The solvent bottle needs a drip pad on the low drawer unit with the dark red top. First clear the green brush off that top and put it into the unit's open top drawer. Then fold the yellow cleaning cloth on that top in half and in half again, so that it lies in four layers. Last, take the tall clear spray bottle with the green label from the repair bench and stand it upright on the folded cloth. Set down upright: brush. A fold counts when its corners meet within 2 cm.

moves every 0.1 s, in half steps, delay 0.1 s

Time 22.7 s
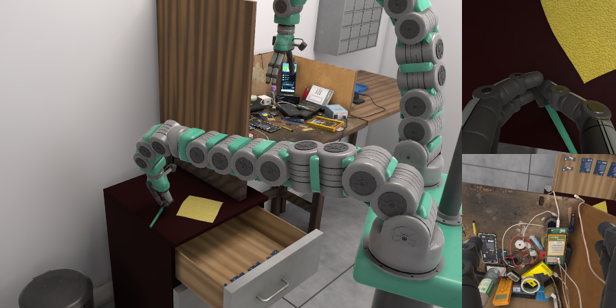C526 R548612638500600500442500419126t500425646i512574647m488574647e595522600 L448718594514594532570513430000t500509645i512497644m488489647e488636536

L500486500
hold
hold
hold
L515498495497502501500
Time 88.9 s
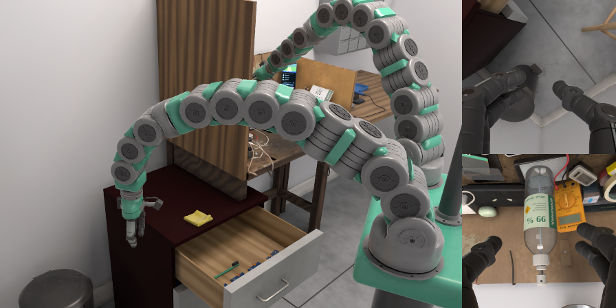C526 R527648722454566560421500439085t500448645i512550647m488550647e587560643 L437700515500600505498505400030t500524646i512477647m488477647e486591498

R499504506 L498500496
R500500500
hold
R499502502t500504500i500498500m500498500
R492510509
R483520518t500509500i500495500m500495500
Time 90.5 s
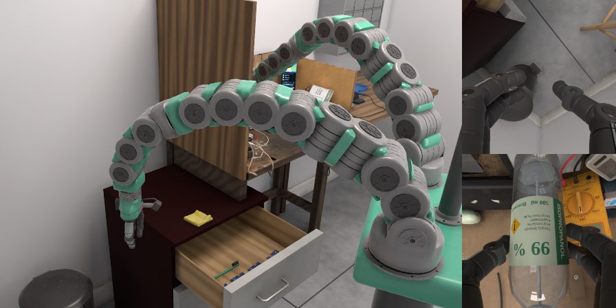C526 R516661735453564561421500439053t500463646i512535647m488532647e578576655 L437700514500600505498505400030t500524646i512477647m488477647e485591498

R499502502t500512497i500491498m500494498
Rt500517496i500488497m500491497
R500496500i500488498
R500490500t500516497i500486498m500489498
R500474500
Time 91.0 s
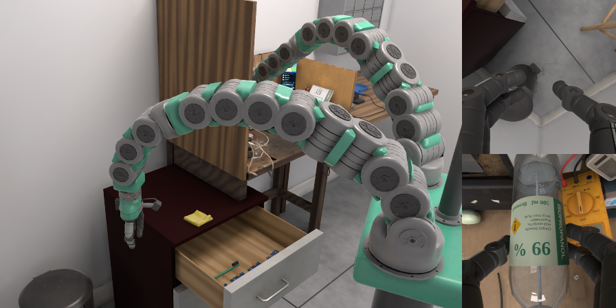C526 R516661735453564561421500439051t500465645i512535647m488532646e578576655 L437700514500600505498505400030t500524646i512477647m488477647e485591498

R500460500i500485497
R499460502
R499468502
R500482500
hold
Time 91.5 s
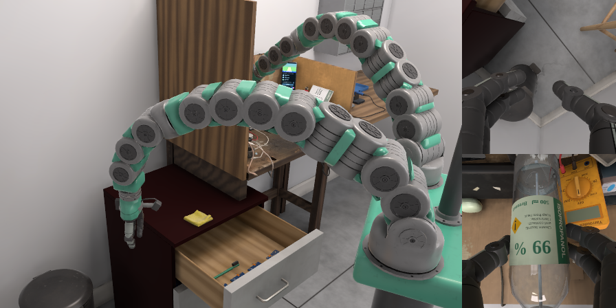C526 R516653736453564561421500439051t500465645i512535647m488532646e580571653 L437700514500600505498505400030t500524646i512477647m488477647e485591498

hold
hold
hold
hold
hold
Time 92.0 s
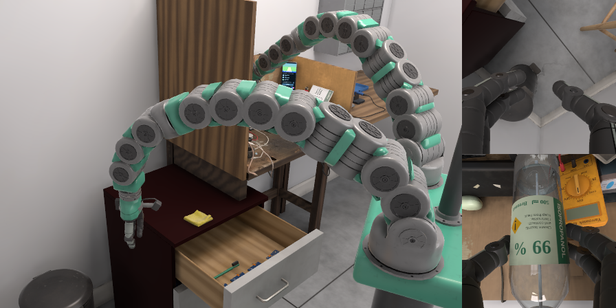C526 R516653736453564561421500439051t500465645i512535647m488532646e580571653 L437700514500600505498505400030t500524646i512477647m488477647e485591498

hold
hold
hold
R509494489
R522484478
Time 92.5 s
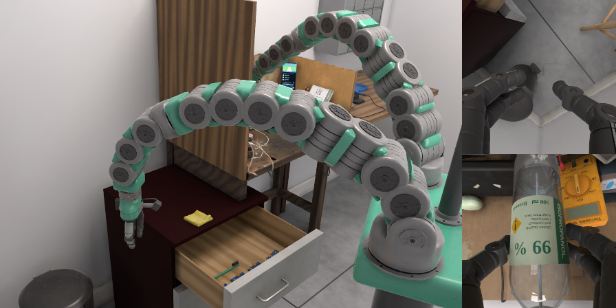C526 R516653735453564561421500439051t500465645i512535647m488532646e580570652 L437700514500600505498505400030t500524646i512477647m488477647e485591498

R541470462499500502500
R557462446
R565450436499500502500
R567446433499500502500
R566444432
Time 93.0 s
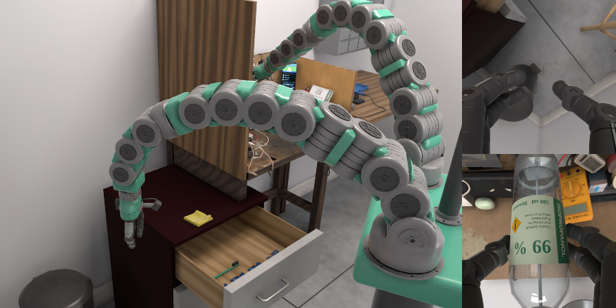C526 R529643723452563561421499439051t500465645i512535647m488532646e593555641 L437700514500600505498505400030t500524646i512477647m488477647e485591498

R560448429497498501500
R557448422
R549452417
R542460409497498498500
R535460405498498496500
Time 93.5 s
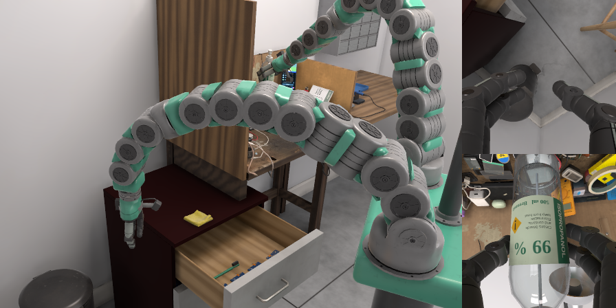C526 R544630702451563560421498438051t500465645i512535647m488532646e607541623 L437700514500600505498505400030t500524646i512477647m488477647e485591497

R527470398496498495500
R521472394496498495500
R515480391497498494500
R510482392497498494500
R507484393495498493500
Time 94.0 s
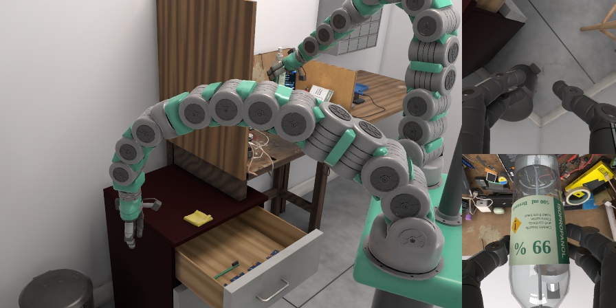C526 R550623675453566558422500437051t500465645i512535647m488532646e611532596 L437700514500600505498505400030t500524646i512477647m488477647e485591498

R504486391495498493500
R502484390497498494500
R500488389497498494500
R500488389497498494500e508500384
R499488388497500494500e511506382
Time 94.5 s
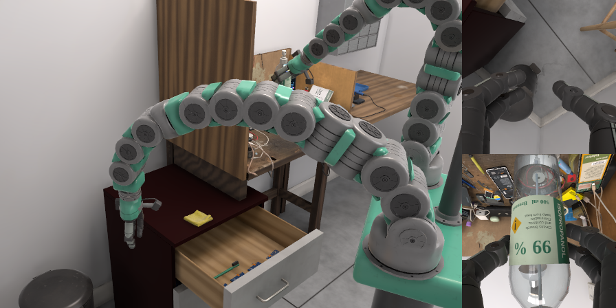C526 R551619647456569557423503436051t500465645i512535647m488532646e613530567 L437700514500600505498505400030t500524646i512477647m488477647e485591498

R496488384497500494500e517512385
R492488384499498495500e524514391
R484492389498494496500e526516408
R473498392497490498500e524514428
R460508398494482499500e515508455
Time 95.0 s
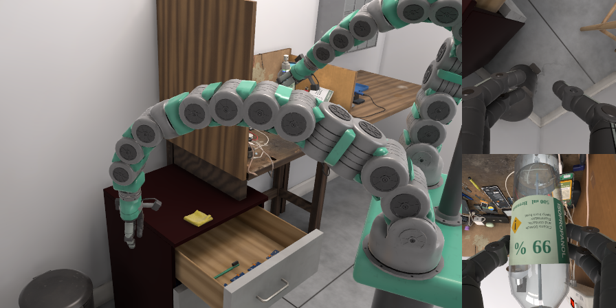C526 R550617618457571555425506434051t500465645i512535647m488532646e619534540 L437700514500600505498505400030t500524646i512477647m488477647e485591498

R448516402493476500500e504500481
R438524412493470500500
R429532419495466501500
R424538428494464503500
R423546434493464505500
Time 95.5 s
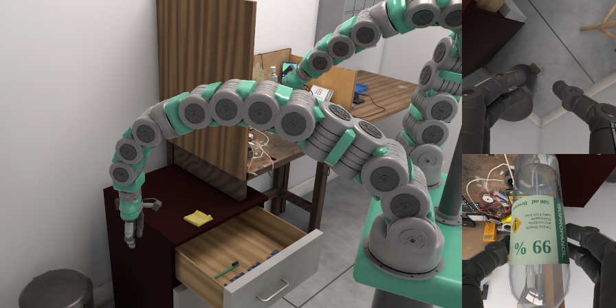C526 R534623595445573541442502418051t500465645i512535647m488532646e615534541 L437700514500600505498505400030t500524646i512477647m488477647e485591498

R421552442494466506500
R421556449494466506500
R421564456495468504500
R421570465497472505500
R423576473499474506500
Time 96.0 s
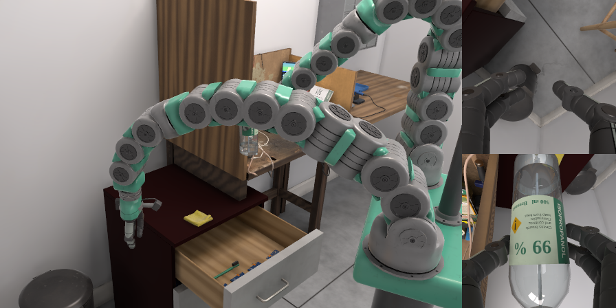C526 R514637581434572521467498406051t500465645i512535647m488532646e595539555 L437700514500600505498505400030t500524646i512477647m488477647e486591498

R428582481499478506500
R430586489499482506500
R435588497500484507500
R439596501501486505500e408582546
R441596505504488505500e412586536
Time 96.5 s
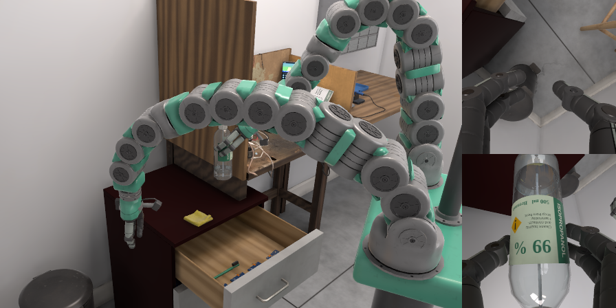C526 R495659578428569509484497401051t500465645i512535647m488531646e570556567 L437700514500600505498505400030t500524646i512477647m488477647e486591498

R444598509504492505500e415592527
R447600511504494505500e421596521
R454600510504496505500
R464592509502496504500
R477574507501498503500
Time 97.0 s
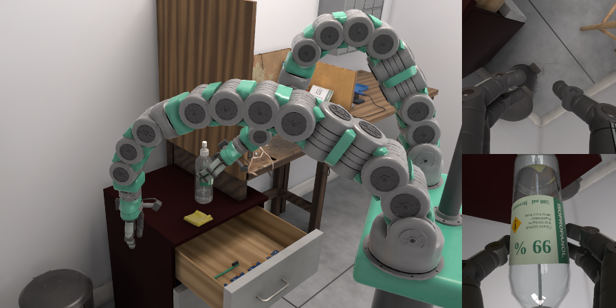C526 R482684580426567508490500401051t500465645i512535647m488531646e551579572 L437700514500600505498505400030t500524646i512477647m488477647e486591498

R487548506501500503500
R494524503
hold
hold
hold
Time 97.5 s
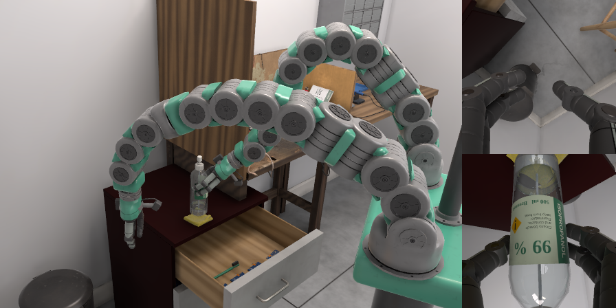C526 R479693581425566507490500400051t500465645i512535647m488531646e547586572 L437700514500600505498505400030t500524646i512477647m488477647e485591498

R500510500
R500518500
R498524499
R498524499
R500520500
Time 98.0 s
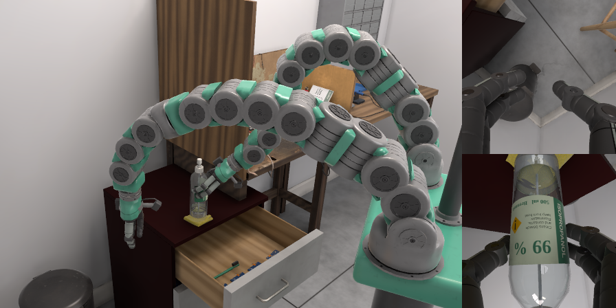C526 R479697581425566507490500400051t500465645i512535647m488531646e545590572 L437700514500600505498505400030t500524646i512477647m488477647e485591498

R500514500t500512498i500489498m500492499
Rt500504500i500496500m500497500
Rt500499500i500501500m500501500
Rt500499500i500501500m500501500
Rt500498500i500502500m500502500
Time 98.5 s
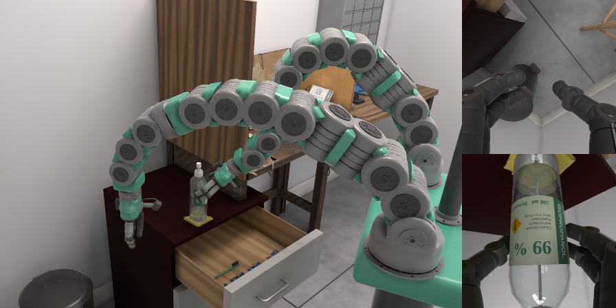C526 R479699581425566507490500400054t500464645i512536647m488533647e545591572 L437700514500600505498505400030t500524646i512477647m488477647e485591498

R500502500t500498500i500502500m500502500
Rt500494500i500505500m500507500
Rt500489500i500510500m500513500
Rt500487500i500513500m500515500
hold
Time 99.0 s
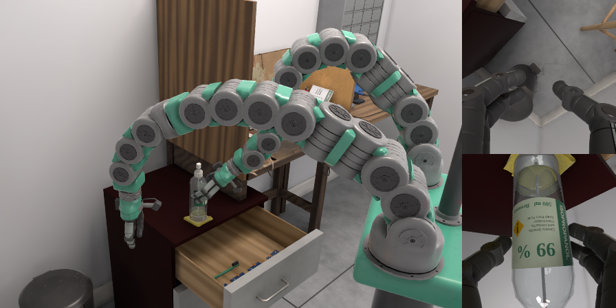C526 R479699581425566507490500400065t500458645i512541647m488539647e544592572 L437700514500600505498505400030t500524646i512477647m488477647e485591498

Ri500505500
hold
hold
hold
hold
